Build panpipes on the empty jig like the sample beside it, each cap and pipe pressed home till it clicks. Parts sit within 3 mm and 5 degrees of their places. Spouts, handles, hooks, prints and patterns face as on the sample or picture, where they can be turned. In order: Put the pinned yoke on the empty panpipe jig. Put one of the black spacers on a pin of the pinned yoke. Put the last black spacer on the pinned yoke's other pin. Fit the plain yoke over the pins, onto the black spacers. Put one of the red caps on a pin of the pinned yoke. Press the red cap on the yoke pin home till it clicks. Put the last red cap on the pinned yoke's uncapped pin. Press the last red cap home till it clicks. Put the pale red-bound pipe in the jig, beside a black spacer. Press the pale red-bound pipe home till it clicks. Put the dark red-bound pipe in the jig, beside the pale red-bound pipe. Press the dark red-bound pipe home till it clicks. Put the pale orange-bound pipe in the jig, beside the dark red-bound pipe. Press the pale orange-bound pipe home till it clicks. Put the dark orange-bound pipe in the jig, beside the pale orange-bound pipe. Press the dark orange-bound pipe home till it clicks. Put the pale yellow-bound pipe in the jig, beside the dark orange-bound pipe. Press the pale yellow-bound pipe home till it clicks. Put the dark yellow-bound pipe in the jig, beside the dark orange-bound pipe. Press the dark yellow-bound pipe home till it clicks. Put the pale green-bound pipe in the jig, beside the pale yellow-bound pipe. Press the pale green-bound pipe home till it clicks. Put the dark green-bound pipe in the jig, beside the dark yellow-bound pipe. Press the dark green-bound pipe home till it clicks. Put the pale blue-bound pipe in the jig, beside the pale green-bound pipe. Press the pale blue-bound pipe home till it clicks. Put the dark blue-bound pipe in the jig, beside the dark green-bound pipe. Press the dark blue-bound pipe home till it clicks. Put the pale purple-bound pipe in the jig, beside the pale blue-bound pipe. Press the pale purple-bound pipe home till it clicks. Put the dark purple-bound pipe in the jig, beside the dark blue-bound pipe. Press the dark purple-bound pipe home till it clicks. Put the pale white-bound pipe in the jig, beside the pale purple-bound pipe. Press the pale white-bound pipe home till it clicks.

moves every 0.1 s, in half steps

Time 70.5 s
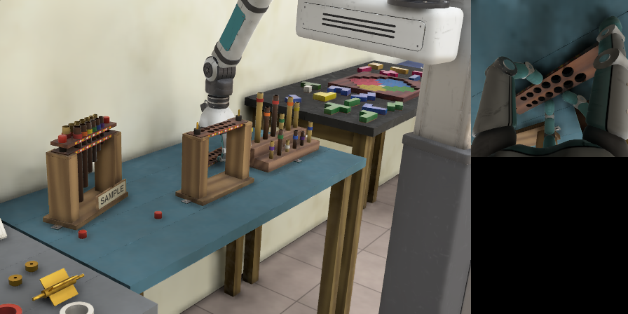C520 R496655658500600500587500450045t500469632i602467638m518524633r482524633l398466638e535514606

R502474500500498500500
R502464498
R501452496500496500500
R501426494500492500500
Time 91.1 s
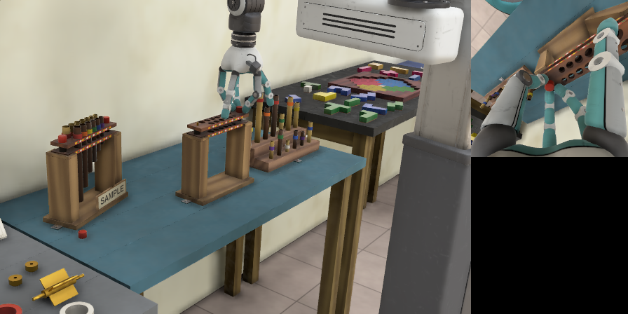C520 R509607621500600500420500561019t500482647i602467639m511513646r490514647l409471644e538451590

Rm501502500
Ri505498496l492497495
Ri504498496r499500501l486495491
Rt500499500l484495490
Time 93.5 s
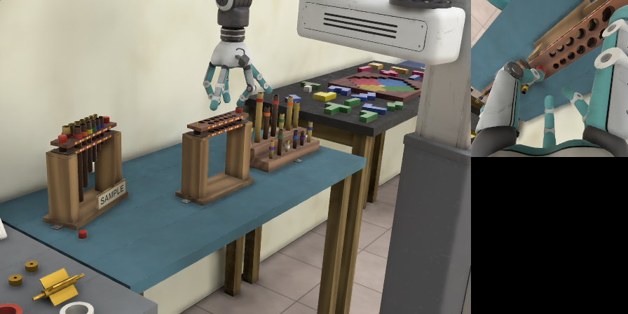C520 R504605626502600499421502561046t500472644i611464631m519526646r481526647l387464629e536453591

R498490502t500491505
R494462492t500487504m502503500r498504500
R483430474t500487501m505506500r496506500
R468430450t500492498m506509500r494509500
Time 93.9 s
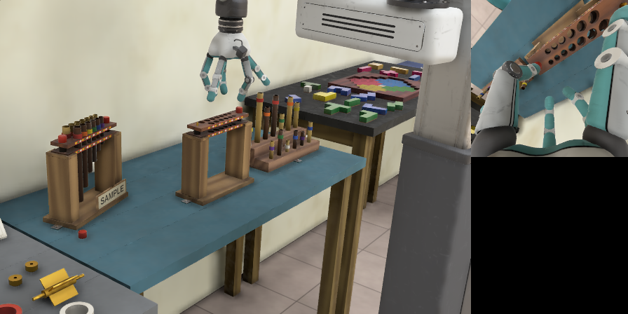C520 R501597624500600500420500561058t500459649i611464631m520528646r480528647l387464629e538447586

R452464430t500494498m507510500r493510500
R442498419t500496498m506508500r494508500
R439516415
R441520415
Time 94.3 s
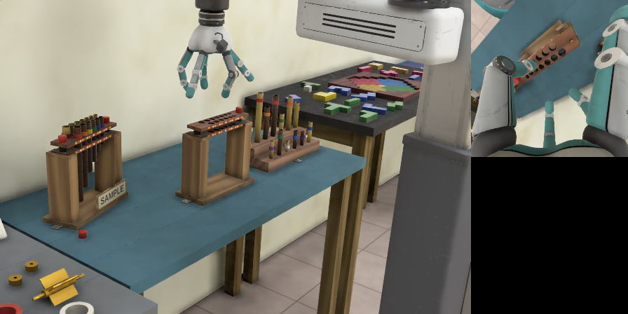C520 R489594607500600501421500561078t500453647i611464631m528538646r473538647l387464629e532444576

R441522415
R441522415
R441522415
R441522415
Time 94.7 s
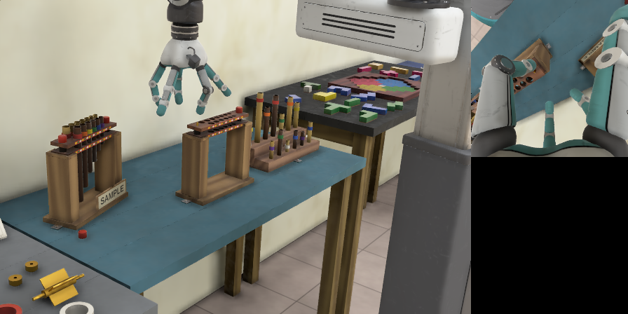C520 R475600588500600501421500561080t500452647i611464631m528539646r472539647l387464629e522449566

R441524415
R441524415
R441522415
R441522415
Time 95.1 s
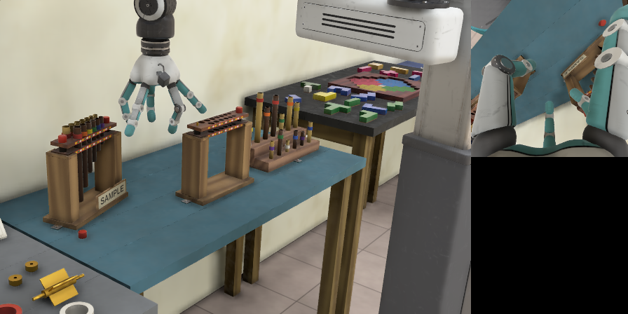C520 R462605569501600501421500561080t500452647i611464631m528539646r472539647l387464629e514455555

R441524417
R441524417
R441522415
R445530418
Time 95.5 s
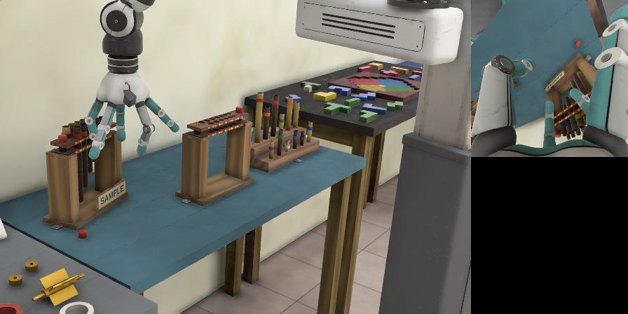C520 R448611550501600501421500561080t500452647i611464631m528539646r472539647l387464629e507465544

R449544425
R461566444
R479588473
R495600493
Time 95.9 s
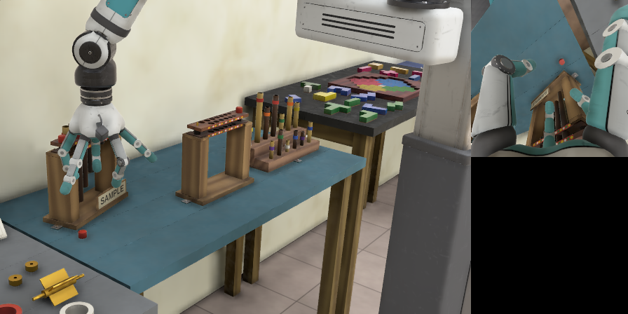C520 R439626538501600501420500561080t500452647i611464631m528539646r472539647l387464629e501481537

R502602500
R502590500
R504566501
R504538501
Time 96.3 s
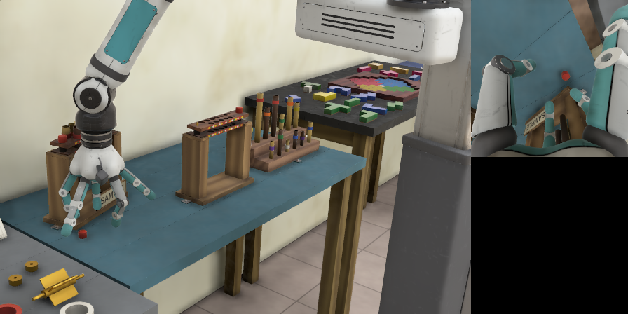C520 R439645538501600500420500561080t500452647i611464631m528539646r472539647l387464629e499499537

R502514500
hold
hold
R503508497
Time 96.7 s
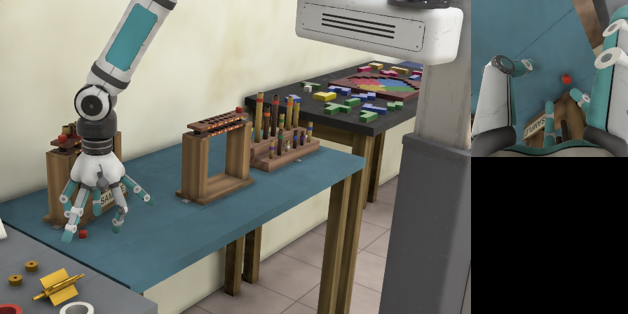C520 R439647538500600500420500561080t500452647i611464631m528539646r472539647l387464629e499501537

R503518495
R503522495
R503520497
R509512496
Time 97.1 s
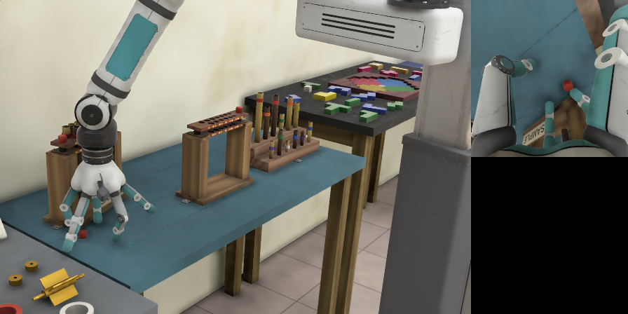C520 R440652537500600500421500561080t500452647i611464631m528539646r472539647l387464629e499506536

R516502493
R521498490
R521496488
R519496488
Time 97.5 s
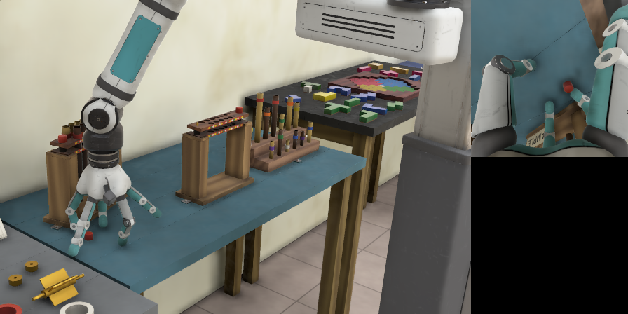C520 R443653535500600500421500561080t500452647i611464631m528539646r472539647l387464629e499504535

R517498489
R512498494
R506496499
R500486502
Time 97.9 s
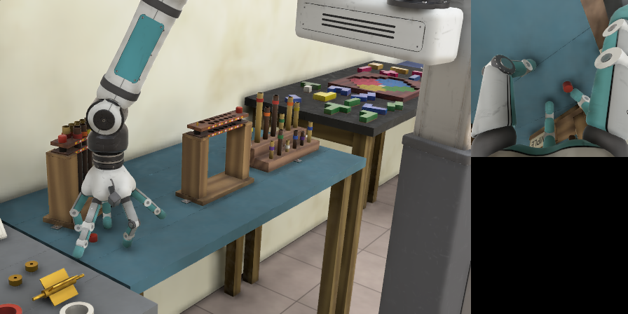C520 R445653533500600500420500561080t500452647i611464631m528539646r472539647l387464629e499503534

R498478502
R500472502
R504474501
hold
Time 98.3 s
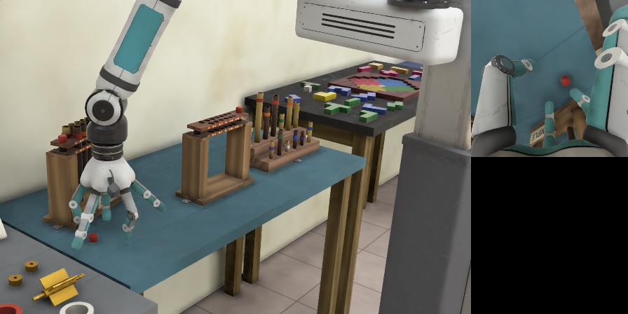C520 R445648534500600500420500561080t500452647i611464631m528539646r472539647l387464629e499498535

R502494498
hold
hold
R502476500t500502500m499499500r501498500
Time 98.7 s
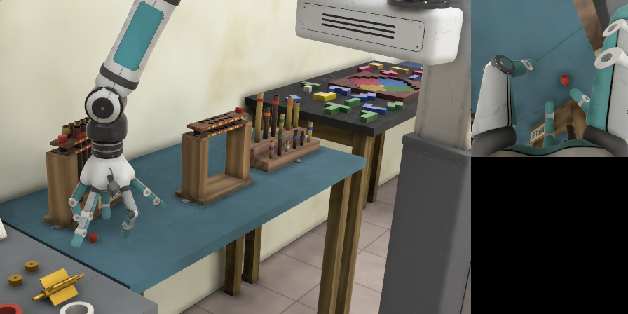C520 R445647534500600500420500561080t500452647i611464631m528539646r472539647l387464629e499497534

R502452500t500505500m497496500r503496500
R500422500t500508500m495493500r505493500
R502400500t500510500m493491500r507491500
R500388500500496500500t500511500m493491500r507490500
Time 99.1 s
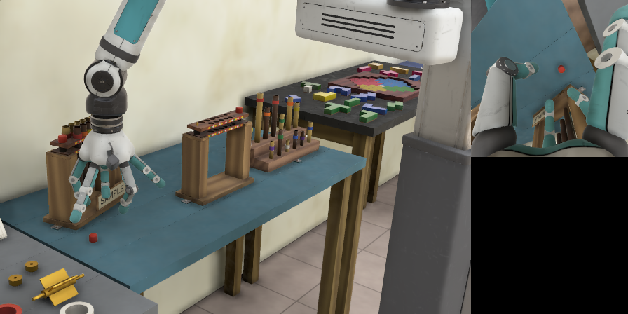C520 R445632534499600500420499561065t500459647i611464631m524533646r476533647l387464629e500483535

R498392500500488500500t500512500m493491500r507490500
R490416498500468498500t500512500m493490500r507490500
R485444495500450498500t500512500m493490500r507490500
R481472494500442500500t500501499i501499499m499499499r501498499
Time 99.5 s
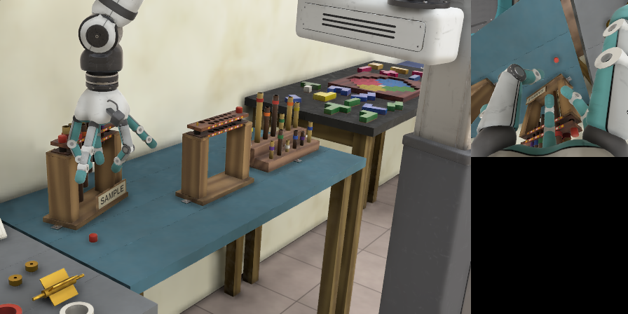C520 R443614533500600500409500541038t500474647i611464631m516522647r484522647l387464629e504469534

R479492495500440500500t500505498i500500499m497496498r504495498l502500501
R482514496500440498500t500502500i501500498m499498500r502498500l500499500
R482534496500444500500r503497501
R488568497500460500500t500502501m498498501r501498501
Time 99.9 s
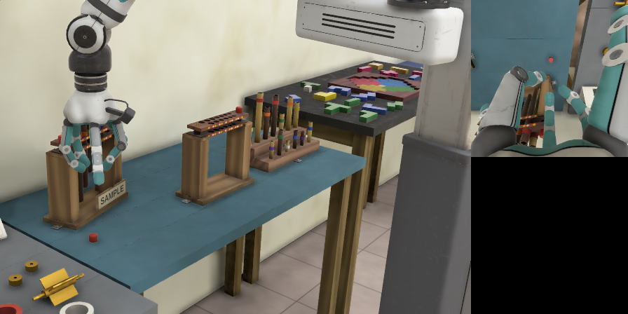C520 R438616532500600500400500497030t500477646i611464630m514519646r487518647l387463629e503474534

R494594499500478500500t500501500i501499499m499499500r501498499
R500606500500490502500t500506498i500500501m497496498r503495497l502501502
R502602500t500499500i501500500m500499500r501499500l500501500
R502580500t500503499i500500501m498497499r502498499l501501501
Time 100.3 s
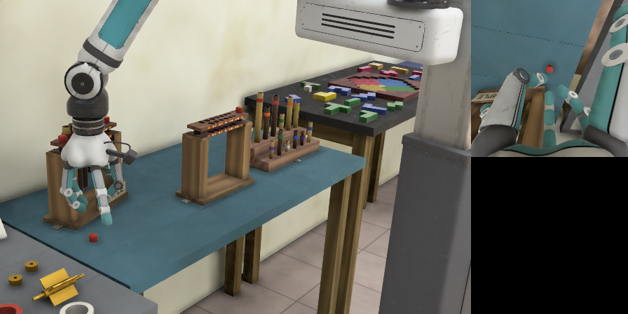C520 R437636532501600500401501486024t500481646i613463629m512517646r489515645l388463630e499495534

R502554498t500505498i494502505m497496498r503496498l503501502
R502526498t500500501i499500500m500500501r499502501l499500499
Ri501500499
Rt500496502
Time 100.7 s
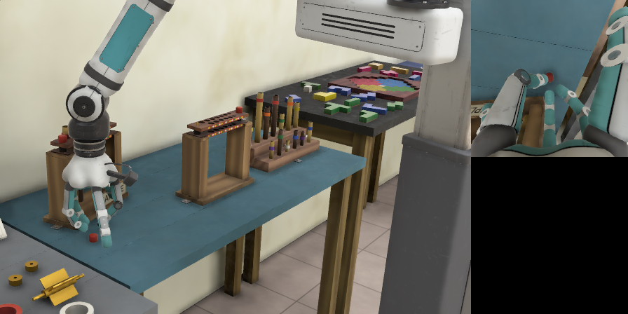C520 R437646532500600500401500486022t500481646i611464631m512516646r489515646l389464630e499502534

hold
hold
R502498500
R504504499
R507516497
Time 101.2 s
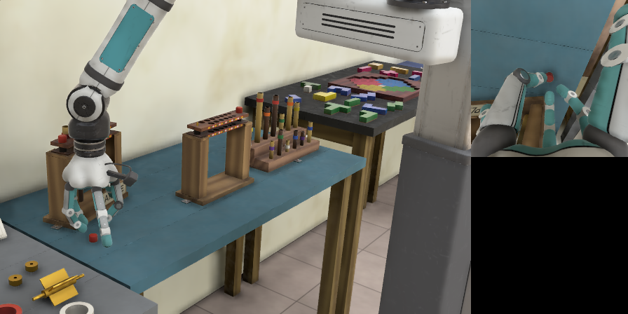C520 R437647532500600500401500486025t500479647i613464629m512517647r488517647l388464629e499502534

R507524497
R506526499
R504520499t500504500m498497500r502497500
Rt500505500m497496500r503495500
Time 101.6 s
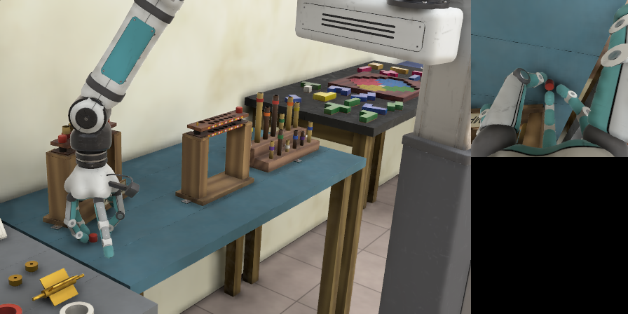C520 R438652532500600500401500486025t500479647i613464629m512517647r488517647l388464629e499508534

R502500500t500505500m496495500
Rt500505500m496495500r503495500
R502498500t500505500m496495500r504495500
Rt500501499m499498499r501498499
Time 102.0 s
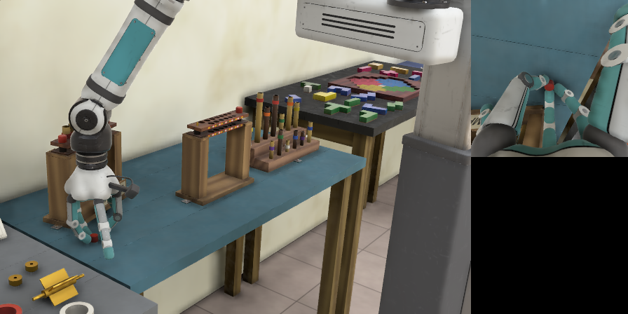C520 R438653532500600500401500486015t500485647i613464629m509512648r491512648l388464629e499508534

Rt500505496i498500502m497496496r503496496l502500501
Rt500509494i494502505m495493494r505493494l506502505
Rt500512493m494492494r506492494
R502488500t500511494i494502505m494493495l506502505
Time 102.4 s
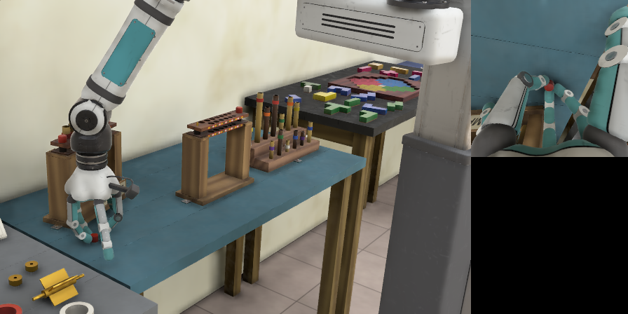C520 R438653532500600500401500486012t500485646i609465633m508511646r491511646l392465633e499508534

R504470501500502500500i494502505l506502505
R512448511500506500500i494502505l506502505
R528432529500512500500i494502504l506502504
R539424544500516500500i494502504l506502504
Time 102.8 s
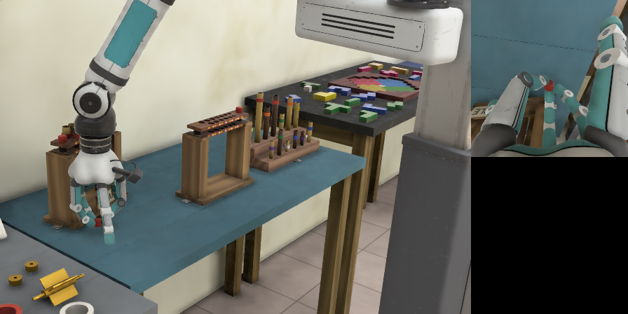C520 R440643535500600500400500491012t500486646i602467638m508511646r491511646l398467638e499496535

R544422551500518500500i493502504l507502504
R545424553500520498500i493502504l507502504
R547424554500522498500i493502504l507502504
R547424554500522500500i493502504l507502504
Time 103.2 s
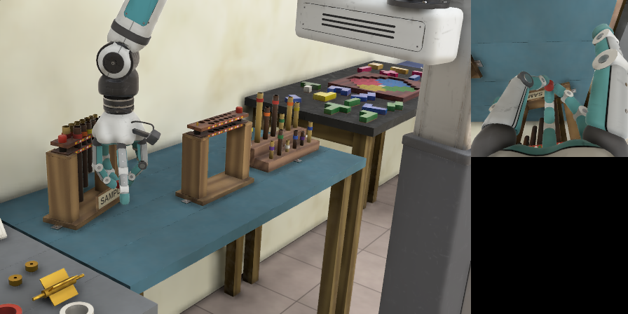C520 R450626546500600500400500507012t500486646i595469642m508511646r491511646l406470643e502476543

R547424554500520500500
R547426556500520498500
R551430557500522498500
R552434559500524498500
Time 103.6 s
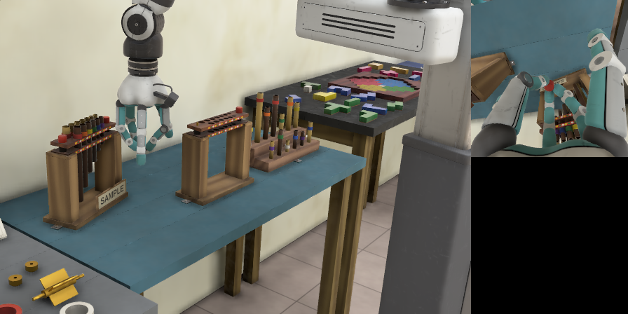C520 R460610559499600500403499523012t500486646i590471645m508511646r491511646l411471645e510459550

R554438561500524498500
R553438563500524500500
R553438563500524500500
R555444564500526498500
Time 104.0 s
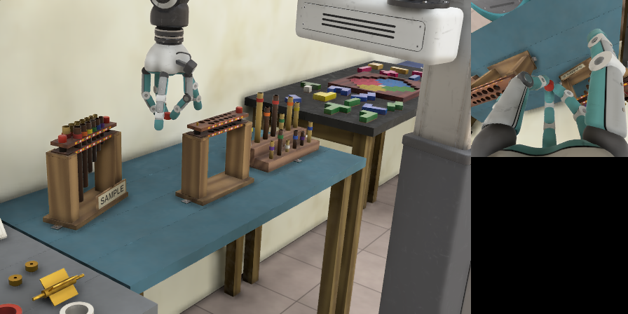C520 R471597573499600500409500540012t500486646i590471645m508511646r491511646l411471645e521446557

R559456567500526498500
R559484567500526500500
R554524561500524500500
R539548546502516498500
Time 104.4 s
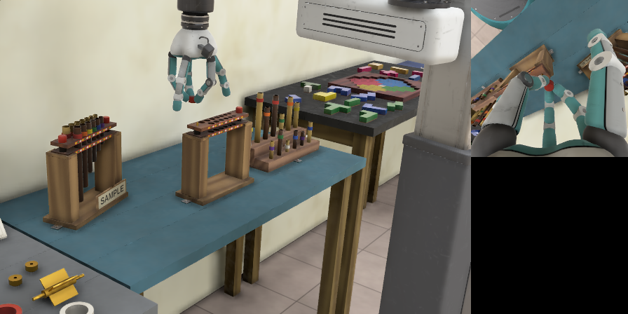C520 R484594587500600499418500558012t500486646i590471645m508511646r491511646l411471645e528442566

R519548523502508498500
R507532506
R504512499
hold
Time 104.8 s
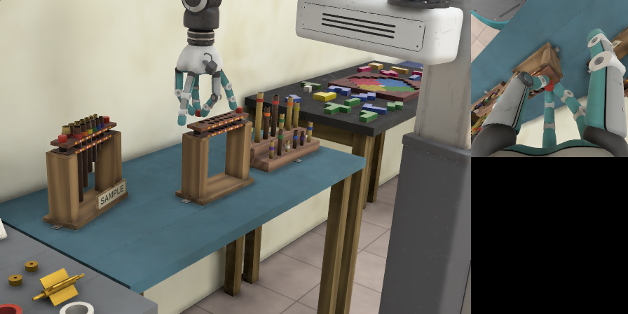C520 R486602590500600500420500561012t500486646i590471645m508511646r491511646l411471645e525447569

hold
R502502500
R500506500i499500500m496493496
R500508500
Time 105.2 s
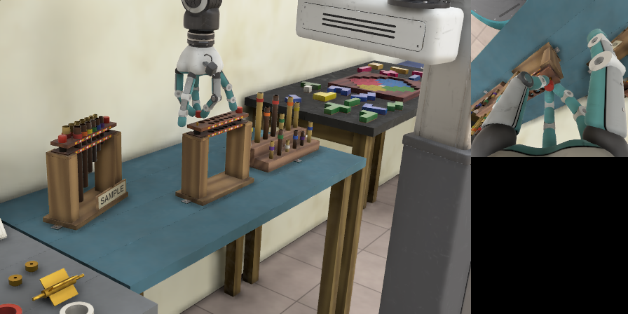C520 R486603590500600500420500560012t500486646i590471645m508511646r491511646l411471645e525448569

R500508500
R500508498
R502510498
R502510500
